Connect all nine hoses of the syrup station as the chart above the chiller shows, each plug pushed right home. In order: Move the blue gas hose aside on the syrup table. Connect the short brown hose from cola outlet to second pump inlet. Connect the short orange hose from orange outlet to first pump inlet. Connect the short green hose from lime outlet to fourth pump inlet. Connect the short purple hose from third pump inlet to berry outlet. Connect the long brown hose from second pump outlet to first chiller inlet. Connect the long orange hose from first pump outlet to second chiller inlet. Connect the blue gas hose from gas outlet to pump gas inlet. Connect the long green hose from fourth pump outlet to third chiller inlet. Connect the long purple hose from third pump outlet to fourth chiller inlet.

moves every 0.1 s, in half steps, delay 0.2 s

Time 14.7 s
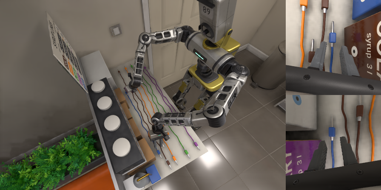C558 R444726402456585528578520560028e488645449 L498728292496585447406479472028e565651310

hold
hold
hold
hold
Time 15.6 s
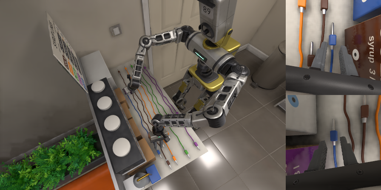C558 R441731403456585529578521559028e488651447 L499731289496585447406479473025e565654310

R490528507 L498528488
R494516502e498528509 L500516494
Re498520513
R500502500
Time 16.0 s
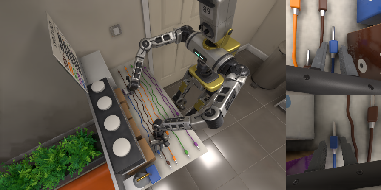C558 R437739406455584529577521560028e487657447 L498738285496585447406479474025e565658310

hold
hold
R499500498500500500472 L499508498500500500475
hold
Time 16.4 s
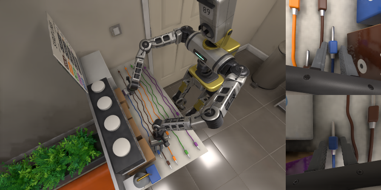C558 R437739406455584529577521560028e487658448 L499738285496585447406480474025e565659310

hold
R498502501
hold
hold
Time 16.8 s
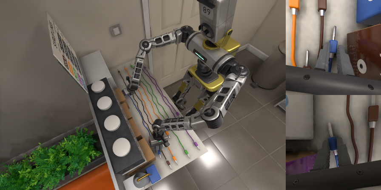C558 R438739406455584528577521560015e487658448 L498738285496585447406480474016e565659310

hold
hold
R498502499
hold
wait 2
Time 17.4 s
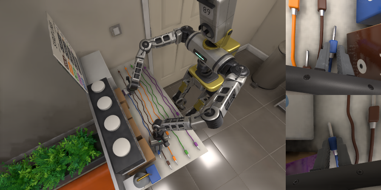C558 R437739406455584529577521560015e487658448 L498738285496585447406479474016e565659310

R506474500 L505480503e507480494
R514444504 L511452509
R528424517501502498500 L522426518501498498500
R545426530503506495500 L536422531502496493500
R561444544504510493500 L549436546503494491500e525454486
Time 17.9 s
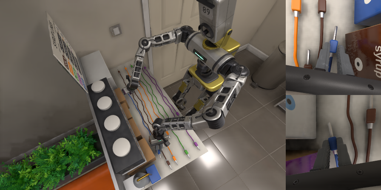C558 R438733406454584528577521560015e487653450 L499733286496585447405479475015e566655309

R574466557507512489500 L563458558504492486500e519458492
R581486568507514489500 L574480565504490484500
R584496571507514489500 L578494571505488482500
R584500571509514487500 L580500572507486481500
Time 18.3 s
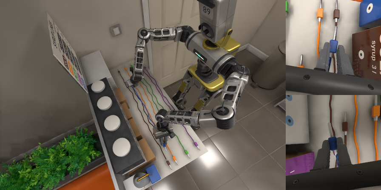C558 R453720417461586534582515555015e486642464 L511719297505586449405487470015e573644305

R582504571509514487500e504490547 L578502571507488483500
R579510568507514488500e504494543 L573512564506490484500e502498499
R572520560505512488500 L567522557506490486500
R553540545504510493500 L550540541505492490500
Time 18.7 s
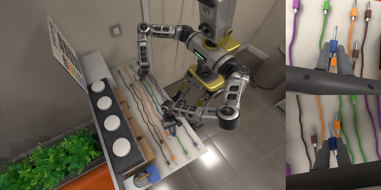C558 R469720430471586541587507549015e486641472 L526719310517587454407499463015e575644304

R535556531503506495500 L534556521
R518560518 L519560509501498498500
R509558510e495546506 L512554505
R506548505e497544503 L504544501
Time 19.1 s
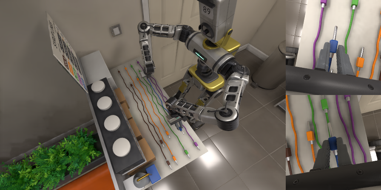C558 R481730441479587545591500543015e486646477 L538729319526586457410507458015e574649304

R501534502 L500534500
R499516498 L500518500
R500506500500500500512 L500506500500500500512
hold
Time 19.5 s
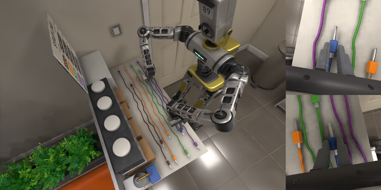C558 R482739441479587545591500542015e486652477 L539738320527586457410507457015e573653305

hold
hold
hold
hold
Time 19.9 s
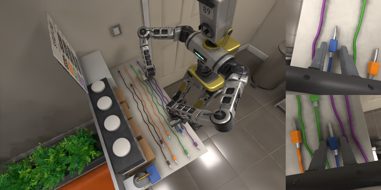C558 R482739441479587545591500542027e486653477 L539738320527586458410507457027e573653305

hold
hold
R502498499
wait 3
R500474500 L500474500
R498448499 L498448499e508464498
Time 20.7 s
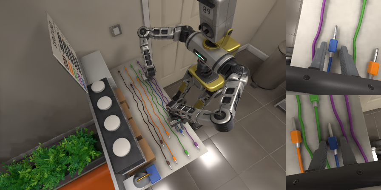C558 R482739441479587545591500542027e486652477 L539738320527586458410507457027e573653305

R486434488502500501500 L481436493e502462501
R468438478505500503500 L461442487498500501500
R447458462507500504500 L435462478499502502500
R431484450510500505500 L417486473499502504500
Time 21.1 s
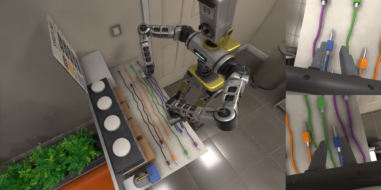C558 R479726439478586546591500542027e486646478 L535726318526586457410506457027e573646305

R423500444512500505500 L409502469497500505500
R423508444512500505500 L411510468497500505500e450512536
R428514449510500505500 L416514471497502505500
R436518453508500506500 L424518475497502505500
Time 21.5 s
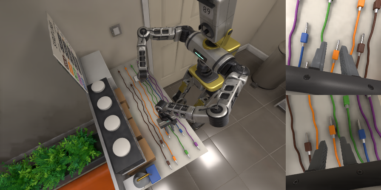C558 R463725428476581553591499542027e485648462 L516725312524587456409503458027e564648311

R446518460508500506500 L437518479
R460514470506500505500 L453514483499502502500
R477508486 L474508491499502502500
R493502496501498502500
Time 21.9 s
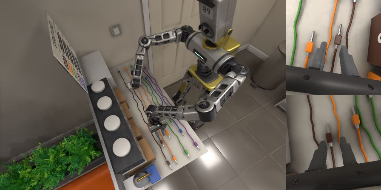C558 R452728419474577558591500541027e487653450 L503728308522587455409501458027e557652317

R500500500
R500500500
hold
hold
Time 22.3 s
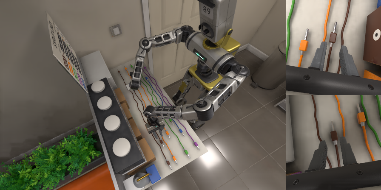C558 R450728418473577558591500542027e488654447 L501728307521587455409500459027e556654319

R496502501504502493497 L498502499502498493497
R492504502506504486500 L499504496506496486496
R490514509507506483500 L502516491507496483500
R491522517508506485500 L508524485506496486500
R494532521505502490500 L512532484503498491500
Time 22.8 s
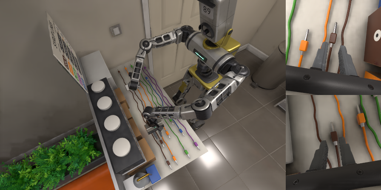C558 R450729419478577560591494540024e488656445 L501729306526586457410506458023e554656321

R496536520 L512534484
R497534518500500500500 L511534486
R498528513 L509528489
R498516507 L505516494
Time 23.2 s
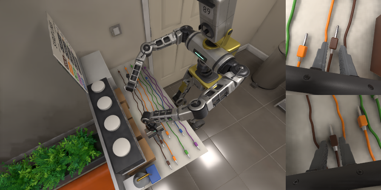C558 R448735423485576564591486538024e489661444 L503735303533585460411514456023e552661324

L501506498
hold
hold
R500500500500500500476 L498500501502500499477
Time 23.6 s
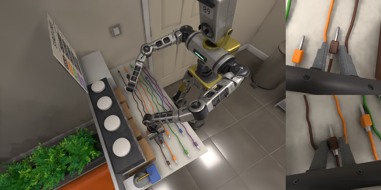C558 R448739424485576564592486538024e489664444 L504739302533585460411514456023e553664323

hold
L501500502500500500500
hold
hold
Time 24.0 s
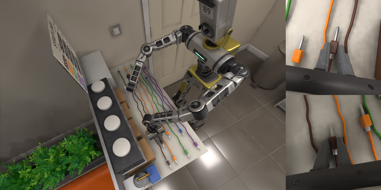C558 R448738424485576564592486538015e489664444 L504739302533586460411514456015e553664324

hold
R500472492 L495474504
R497438484 L488446508e498466499
R496412478 L484424509e494454502
R498406473500498500500 L483416512500502500500e496454501
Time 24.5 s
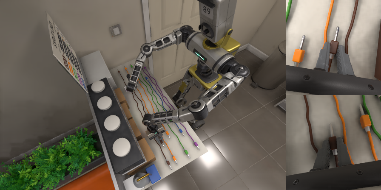C558 R447734423485576564591486538015e489660444 L503735302533586460411514456015e552660323

R502408460499492502500 L480414510501508502500e500448500
R510416449498484507500 L486424508499514502500
R517436438495474512500 L494452502497524505500
R524458432491468513500 L501484496497530505500
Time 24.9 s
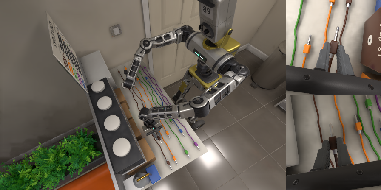C558 R447715416481576562590488542015e489649442 L499718304530586459409513460015e553649323

R527470429491466513500 L505502494500534506500
R527474429491466511500 L505510494500534506500
R527476431489466512500 L507510494500534506500
R525476432486466510500 L507510494500532506500
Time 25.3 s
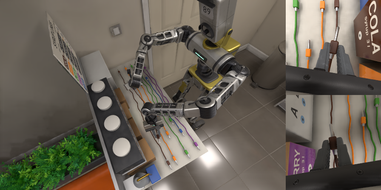C558 R452706403463576553580498560015e491643441 L500714304518586453403509479015e558646318

R527476431486464510500 L507510494500534506500
R527476431488464510500 L507512494502534506500e538492472
R525476432486466508500 L507510494502534508500e538490474
R525476430485466507500 L507510494502534508500
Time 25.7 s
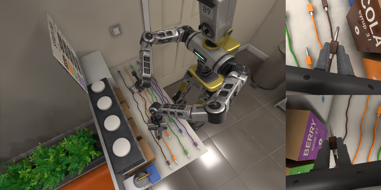C558 R459700386443576531558511580015e493636438 L501716303499586450400504507015e567644309

R525478430485466507500e510482491 L507510494502534506500
R525478430485464507500e508482493 L505510494502532506500
R525478430485464505500 L507510494502532506500
R523478430484466503500 L507510496504534507500
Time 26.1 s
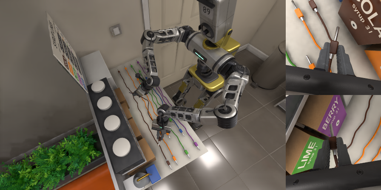C558 R464695371434575507535523591015e495633436 L502718301482587453405498532015e576643304

R522478429484466503500 L507510496504534507500
R522478429484464503500 L507512494504534505500
R522478429484464501500 L507512494504534505500
R522478429483466499500 L507510494506534505500
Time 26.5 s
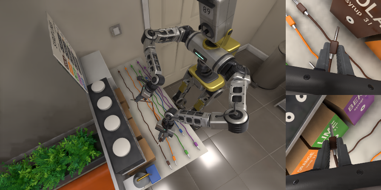C558 R469690356434572481510534593015e496632435 L504721300467586462417493555015e586645299

R522480429483466499500 L507510494506534505500e538502488
R522480429482464497500 L507510494506534505500
R520480429484464496500 L507510496506534505500
R519478430484466496500 L505512494505532503500
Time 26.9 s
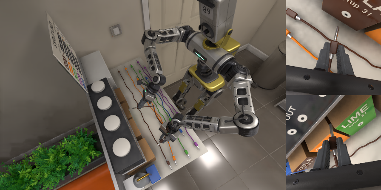C558 R473686342441569459489544589015e496633435 L505723299457586473432489572015e592646297

R510486428486468494500 L492514488505530503500e515522495
R494492433488472493500 L478518484505524503500
R475504451491484497500 L469518480502514501500
R464512471496494499500 L463514482
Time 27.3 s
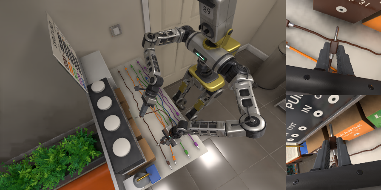C558 R477682326456565438469554578015e496637432 L505725297450586488451484586015e598649295

R475510487 L476508490
L493502496
hold
hold
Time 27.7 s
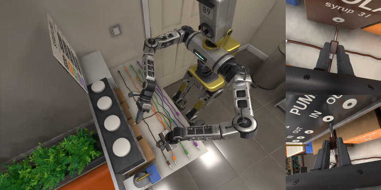C558 R471684319463563432464558573015e497643428 L499729294449586492457483588015e593652296

R498500501
hold
hold
hold
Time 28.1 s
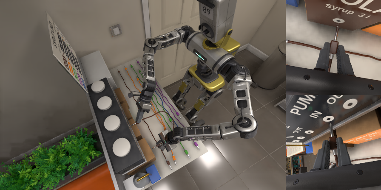C558 R471684319462563432464558573015e497642428 L499729294449585492457483588015e593652296

R495498497 L493500498
R488498493 L488500493
R483498491 L483500493
R481500491501500502500 L481500491
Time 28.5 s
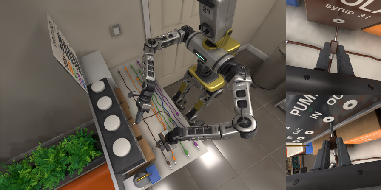C558 R471683318462563432464558573015e497643427 L498728293449585492457483588015e592652297

R481500491 L478500490499500502500
R479500492 L478500490
R479500492499502502500 L481500493499500502500
R479500492 L479500492
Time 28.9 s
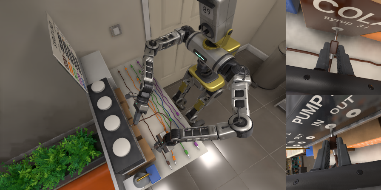C558 R467683316462563432463557573015e499645424 L494729291449585491456483588015e588653298

R477500492 L474500489499500504500
R479500494 L471500488
R477500492 L469500486
R474502491 L468500485
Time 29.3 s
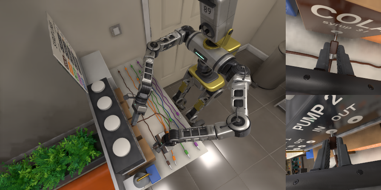C558 R465683315462563432463557573015e500646423 L494729291450586491456483588015e587654298

R472502490 L471502486
R469502488 L471500486
R474502489 L468500485
R479500492 L471500486
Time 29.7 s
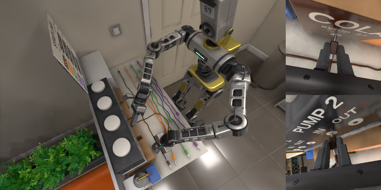C558 R463683315462563432463557573015e501647421 L491729290450586491455483588015e585654299

hold
L481500493
hold
hold
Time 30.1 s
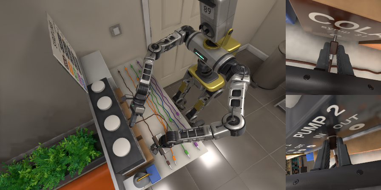C558 R462683314462563432463557574015e502647420 L490729289449586491455483588015e583655299

hold
L479500492
L474500489498502507500
L471500488
R481500493 L469500486
L466500485
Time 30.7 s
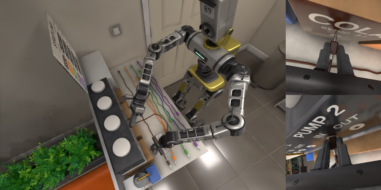C558 R462683314462563432463557574015e502648420 L489729289450586492456483588015e583655300

L464500484
hold
hold
hold
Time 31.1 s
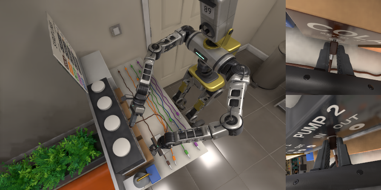C558 R462683314462563432463557574015e502648420 L487729288449586491455483588015e582656300

R489500497 L489500497
R496500499 L496500499e505490496
L498500501e503490497
R496498499499500502512 L496498499499502504512e504498499
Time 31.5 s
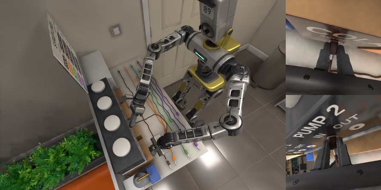C558 R462683314462563432463557573015e501647421 L487729288448585491456483588015e582655300

L496498499
L500502500
hold
hold
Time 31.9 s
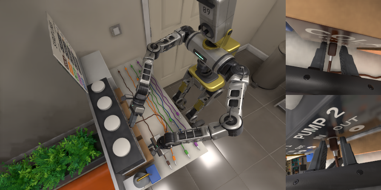C558 R462683314461562432463557573027e501647422 L486728288447584491457482588027e582655300

hold
hold
R513482521 L515474502
R524464545500502500500 L533450507499498498500
R525464570502508501500 L548440515498490499500
